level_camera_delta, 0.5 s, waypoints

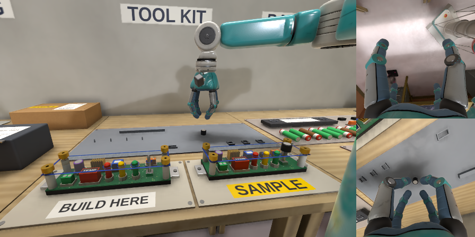R 79 124 454, -1 100 0, -43 0 90, 30, tips 0 -22 123, 22 0 123, 0 21 123, -22 0 123. L -446 -90 -215, 0 100 0, 70 0 72, 126, tips 0 73 123, 73 0 123, 0 -73 123, -73 0 123. Base. Head -46 17. Camera 1057, 0 29 96, 100 0 0

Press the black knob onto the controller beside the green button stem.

R510519522501497500500t500501500i500500500m500500500r500500500 L500500500 B500500500
